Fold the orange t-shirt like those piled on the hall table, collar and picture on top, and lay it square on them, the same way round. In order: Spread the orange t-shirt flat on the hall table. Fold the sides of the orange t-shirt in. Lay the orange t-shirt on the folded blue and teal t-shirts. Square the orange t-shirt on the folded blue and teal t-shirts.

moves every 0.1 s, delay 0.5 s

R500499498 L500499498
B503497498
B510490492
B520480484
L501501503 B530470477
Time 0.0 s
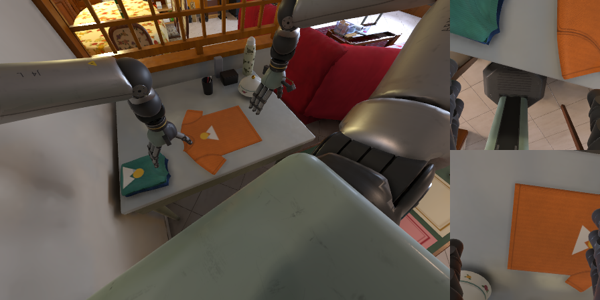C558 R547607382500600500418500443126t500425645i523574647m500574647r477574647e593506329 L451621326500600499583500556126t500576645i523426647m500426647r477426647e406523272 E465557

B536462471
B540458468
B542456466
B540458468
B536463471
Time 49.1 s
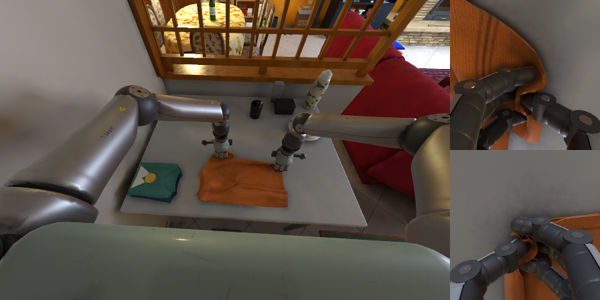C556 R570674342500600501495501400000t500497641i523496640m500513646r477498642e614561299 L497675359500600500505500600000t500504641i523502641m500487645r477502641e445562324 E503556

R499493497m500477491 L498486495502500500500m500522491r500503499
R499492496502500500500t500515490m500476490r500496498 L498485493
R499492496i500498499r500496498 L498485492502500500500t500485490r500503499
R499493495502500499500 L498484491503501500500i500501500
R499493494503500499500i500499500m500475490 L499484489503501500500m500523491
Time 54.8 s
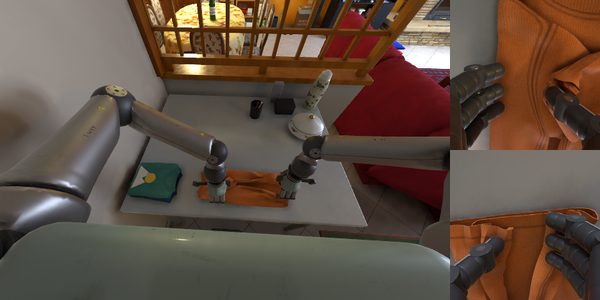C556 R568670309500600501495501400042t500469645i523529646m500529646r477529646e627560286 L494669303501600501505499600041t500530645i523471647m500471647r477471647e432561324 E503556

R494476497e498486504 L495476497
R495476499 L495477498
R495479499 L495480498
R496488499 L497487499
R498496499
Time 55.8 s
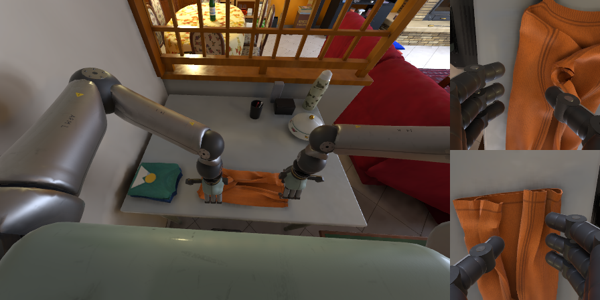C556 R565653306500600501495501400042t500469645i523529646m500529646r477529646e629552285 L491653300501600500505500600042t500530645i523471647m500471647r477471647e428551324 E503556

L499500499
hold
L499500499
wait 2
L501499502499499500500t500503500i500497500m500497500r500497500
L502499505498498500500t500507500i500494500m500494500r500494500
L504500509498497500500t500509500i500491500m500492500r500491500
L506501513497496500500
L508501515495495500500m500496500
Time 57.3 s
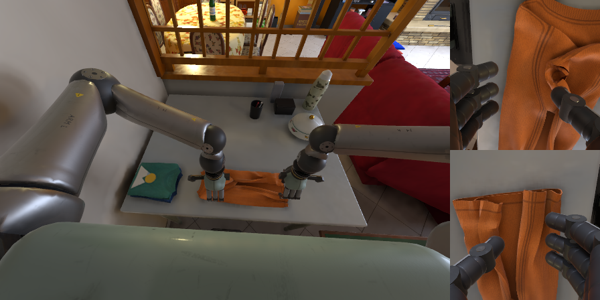C556 R565653306500600501495501400042t500469645i523529646m500529646r477529646e629552285 L493654305500600495499505600057t500538645i523463647m500464647r477463647e428552324 E503556

L506506513494494499500
L505506512494494499500
L505508513495493499500
L504511513494493499500
L503513510494494498500
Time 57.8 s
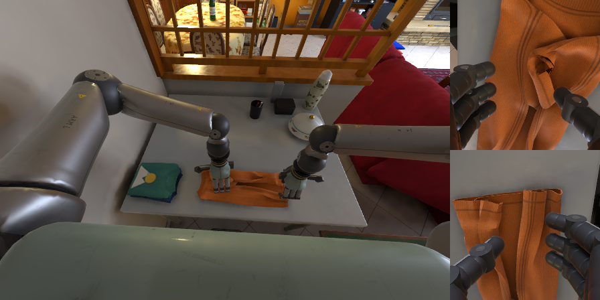C556 R565653306500600501495501400042t500469645i523529646m500529646r477529646e629552285 L498656313502599485488515598059t500539645i523462647m500462647r477462647e429553324 E503556

L502515507495494498500
L501515502497496499500
L501512499
L500509498
L500507498
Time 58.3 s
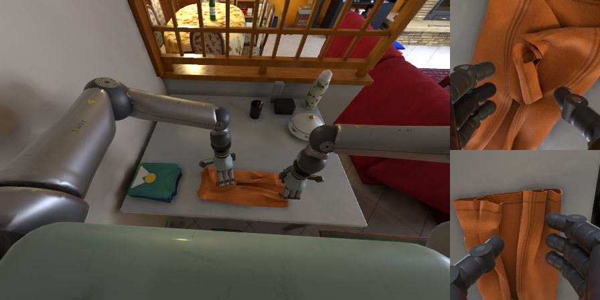C556 R565653306500600501495501400042t500469645i523529646m500529646r477529646e629552285 L501661321506596474476527593059t500539645i523462647m500462647r477462647e432559324 E503556

hold
hold
hold
hold
L499499497
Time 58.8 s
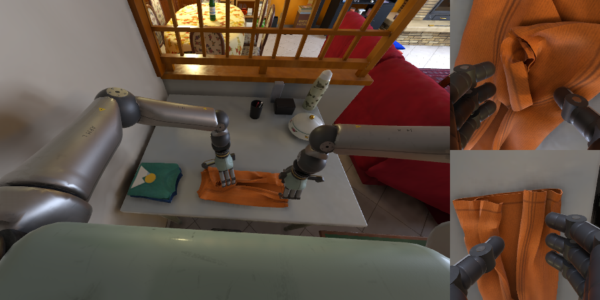C556 R565653306500600501495501400042t500469645i523529646m500529646r477529646e629552285 L502668322509595471472531591059t500539645i523462647m500462647r477462647e433564323 E503556

L499499495
L500498493
L500498492
L500498490
L501498488
L502498487
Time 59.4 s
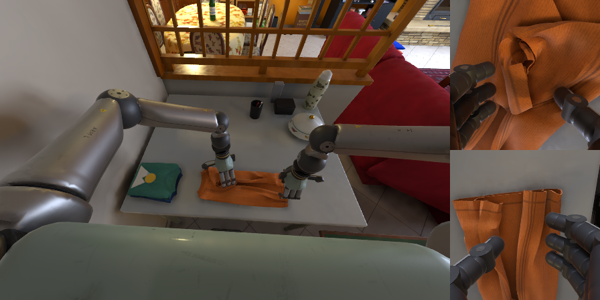C556 R565653306500600501495501400042t500469645i523529646m500529646r477529646e629552285 L502669321509595471472530591059t500539645i523462647m500462647r477462647e433564323 E503556

L502499485499500499500
L502499485
L502499484500500500500
L502500484
L503500484
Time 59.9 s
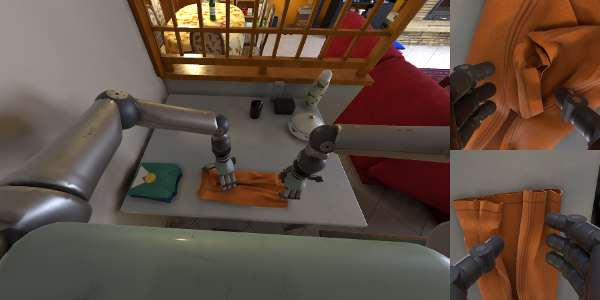C556 R565653306500600501495501400042t500469645i523529646m500529646r477529646e629552285 L503668317509595471472530591059t500539645i523462647m500462647r477462647e432564323 E503556

L503500484e502500500
L502500484
L502499485
L502500485
L502500484
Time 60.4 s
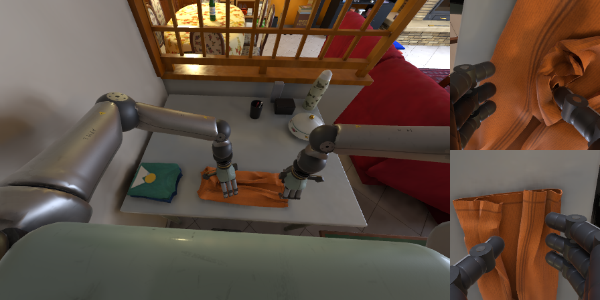C556 R565653306500600501495501400042t500469645i523529646m500529646r477529646e629552285 L504668308509595470472531591059t500539645i523462647m500462647r477462647e432566323 E503556

L502499485
L502497485
L502495485
L502492487
L501490490501499500500
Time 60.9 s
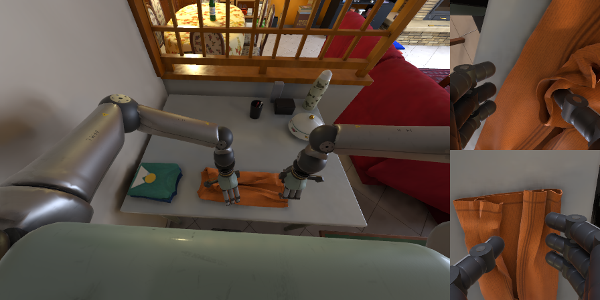C556 R565653306500600501495501400042t500469645i523529646m500529646r477529646e629552285 L506668300509595470472531591059t500539645i523462647m500462647r477462647e433568323 E503556

L500488494502497501500
L499487498504496501500
L499486499505495501500
L499486499504495502500
L498486499504496502500
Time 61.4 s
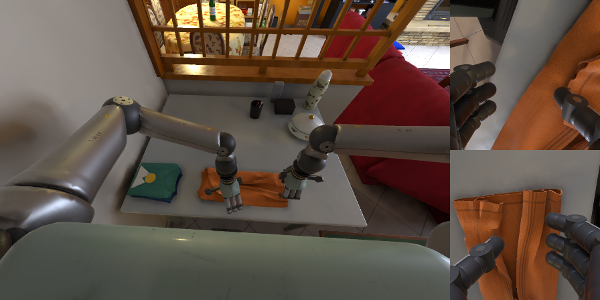C556 R565653306500600501495501400042t500469645i523529646m500529646r477529646e629552285 L508666292509595471472531591059t500539645i523462647m500462647r477462647e434568323 E503556

L498486499504496501500
L499488500503497501500
L498490500502497501500
L499492500502498501500
L499493499
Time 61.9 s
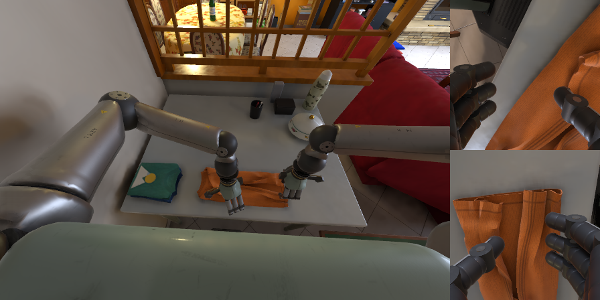C556 R565653306500600501495501400042t500469645i523529646m500529646r477529646e629552285 L508659292508597478464523590059t500539645i523462647m500462647r477462647e434563324 E503556

L499496499501499500500
hold
L499500499500500500500
hold
Rt500498500i500502500m500502500r500502500 Lt500499500i500501500m500501500r500501500
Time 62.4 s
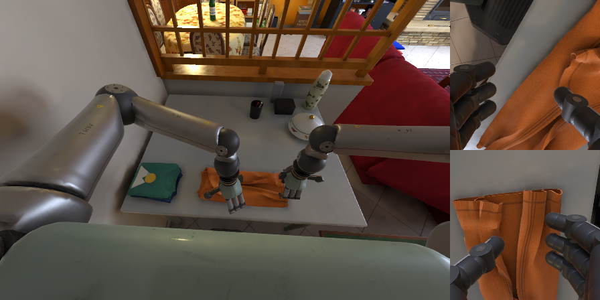C556 R565653306500600501495501400042t500469645i523529646m500529646r477529646e629552285 L507654292508598484459518589059t500539645i523462647m500462647r477462647e435561324 E503556

R498499500t500497500i500503500m500503500r500503500 L498499499500499500500t500496500i500502500m500502500r500502500
R497499500t500498500i500502500m500502500r500502500 L497499499t500498500
R496499501t500496500i500504500m500504500r500504500 L495499500500498501500t500497500
R495499501t500498500i500502500m500502500r500502500 L494499501501497501500t500491498i500505499m500505499r500505499
R494500502t500495500i500505500m500505500r500505500 L494498501501496500500t500498500i500503500m500503500r500503500
R493501502t500498500i500502500m500502500r500502500 L493498500501495500500t500495499i500503500m500503500r500503500e495495500
